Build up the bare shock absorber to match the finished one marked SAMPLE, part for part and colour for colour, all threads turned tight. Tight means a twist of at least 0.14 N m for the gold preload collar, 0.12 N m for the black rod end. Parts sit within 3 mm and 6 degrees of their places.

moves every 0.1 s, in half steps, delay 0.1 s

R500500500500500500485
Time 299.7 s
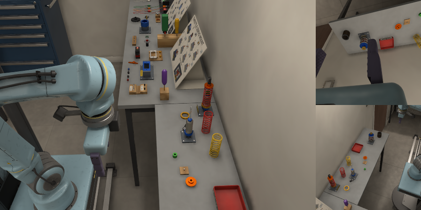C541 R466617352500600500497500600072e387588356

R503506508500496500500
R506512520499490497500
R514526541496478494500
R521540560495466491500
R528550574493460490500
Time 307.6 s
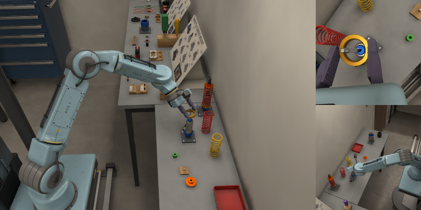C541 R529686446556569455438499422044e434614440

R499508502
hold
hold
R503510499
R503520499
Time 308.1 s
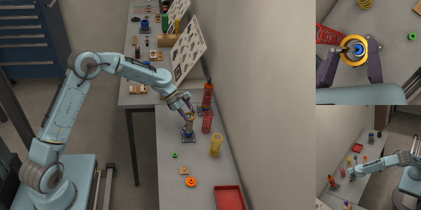C541 R529690447556570455438500422044e434615441

R503528499e502516516
R500528500
R500532500
R500536500
R500544500
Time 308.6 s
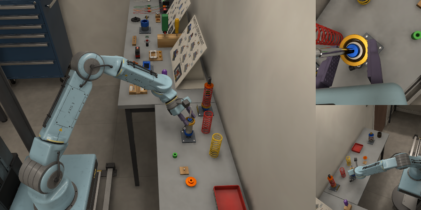C541 R529698446556569455438500422044e435619444

R500550500
R500544500
R500534500
R500524500
R500518500
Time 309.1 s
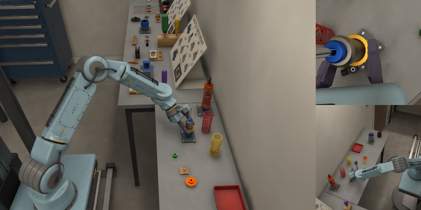C541 R529710446556569455438500422044e438625449

hold
R500502500
hold
hold
R500502500500500500510
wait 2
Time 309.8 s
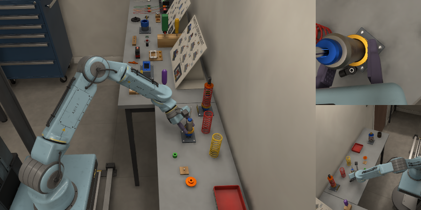C541 R529711446556569455438500422044e438626450

hold
R501500498497500497500
R497502497490500487500
R495506496480500476500
R495508496472500465500
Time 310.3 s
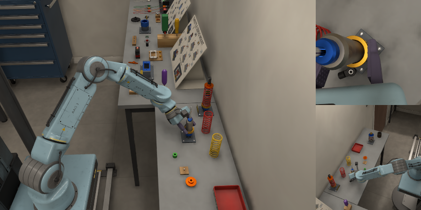C541 R529712446559565453438500422054e436628452

R498508499470500465500
R499504502474500469500
R500500500485500480500
R498500499493500490500
hold
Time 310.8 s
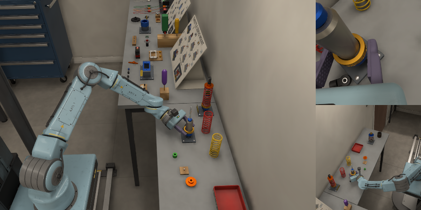C541 R528713445573536442438500422054e424648469

hold
hold
R490502493
R483502484
R509500471
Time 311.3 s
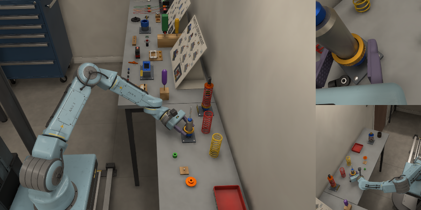C541 R527713445573534441437500422054e423649470

R537500462
R543500478
R528500510
R493500536
R461502537
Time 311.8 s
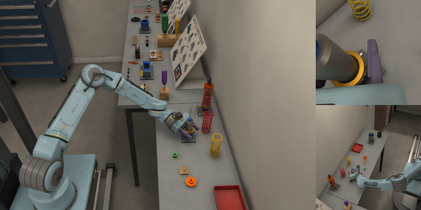C541 R534713442573534441437500422054e429650468

R454500519
R470500484e470498508
R508500462
R538502460
R546502477
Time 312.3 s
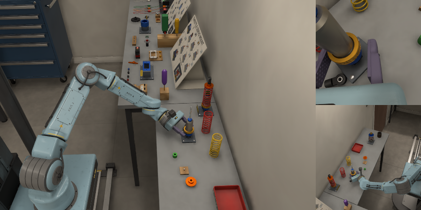C541 R527713444574534442439500421057e422649470

R529500509
R493500534
R461502537
R455500517
R471500482
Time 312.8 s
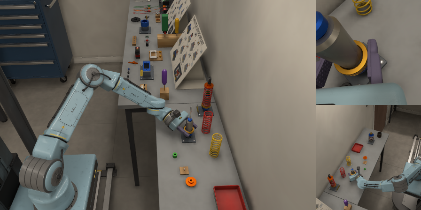C541 R530713445573534441437500422054e425650470

R509500460
R539500461
R545502478
R526500510
R491500535
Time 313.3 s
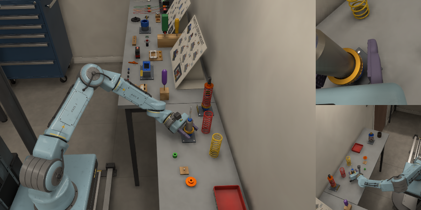C541 R533714440573534442438500422054e427650469

R461500537
R454500519
R472502485
R509500460
R540500459
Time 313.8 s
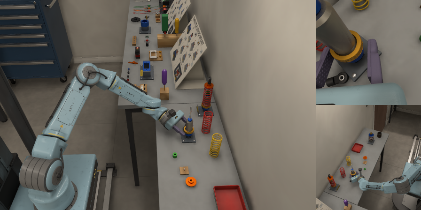C541 R526714445574534442438500422055e422649470

R542500479
R526500510
R493500536
R463500538
R457502518
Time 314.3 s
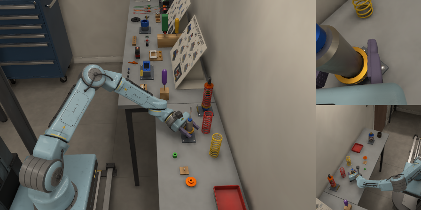C541 R533714443573534441437500422054e428650469

R472502485
R508500462
R538498460
R543498478
R528500510
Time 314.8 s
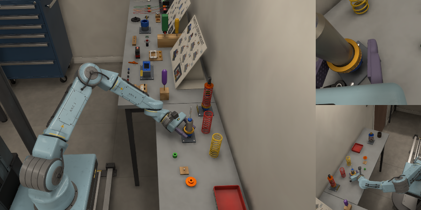C541 R530714442574534442438500421056e426649469

R493500534e493508506
R461500537
R455500517
R470502484
R508500462
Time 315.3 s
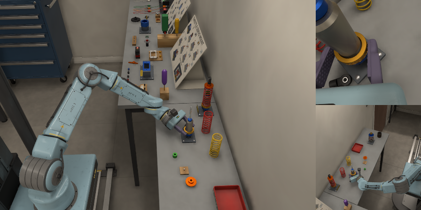C541 R527714446574534442438500422054e423650470

R539500461
R545500478
R529500509
R493500534
R461500537
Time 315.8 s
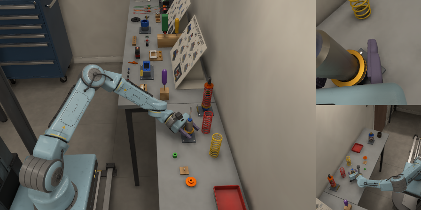C541 R534714442573534441438500422054e429651469

R455500517
R470502484
R508500462
R539500461
R545500478
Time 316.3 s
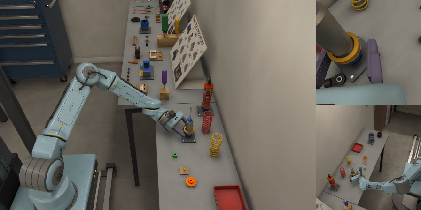C541 R527714444574534442439500421057e423649470

R529500509
R493500534
R464500541
R467500534
hold
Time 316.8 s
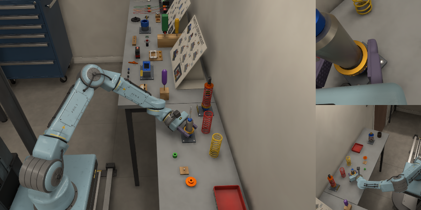C541 R531714444573534441437500422054e426650469

hold
hold
R491500490
R485500474
R506500461
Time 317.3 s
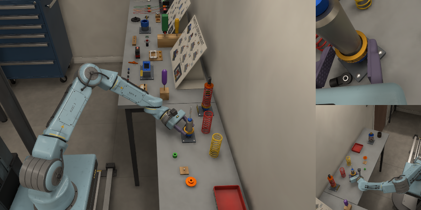C541 R527714446573534441437500422054e424649470

R539500463
R546500477
R528500510
R493500536
R461500537
